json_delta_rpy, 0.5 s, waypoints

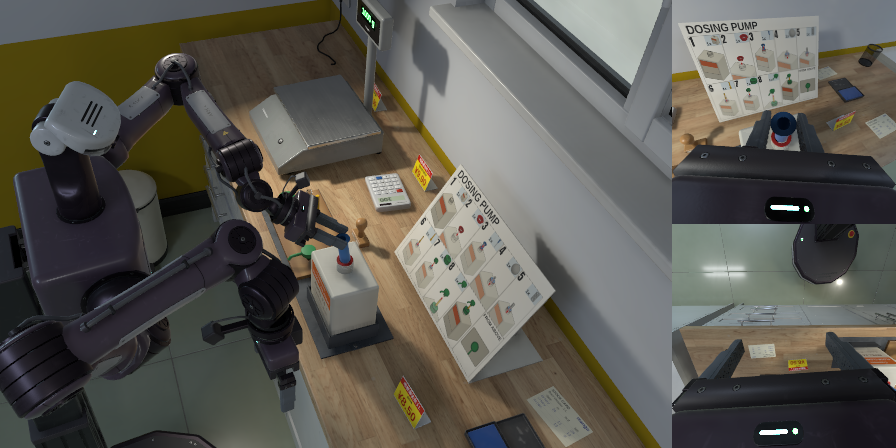R 265 -356 1288, 0 0 -100, 0 100 0, 110. L 537 -26 1186, 77 -40 -50, -47 -88 0, 34. Base. Camera 71 -966 2248, 31 64 -70, 91 -41 3

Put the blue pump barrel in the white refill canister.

{"right": {"position": {"x": 0.2, "y": 0.2, "z": 0.1}, "rotation": {"roll": -0.1, "pitch": 0.0, "yaw": 0.0}}, "left": {"position": {"x": 1.8, "y": -0.7, "z": -6.8}, "rotation": {"roll": 2.1, "pitch": 3.5, "yaw": 0.1}, "grip": 0.22}, "base": {"forward": 0.2, "left": -0.5, "turn_left": 0.0}}
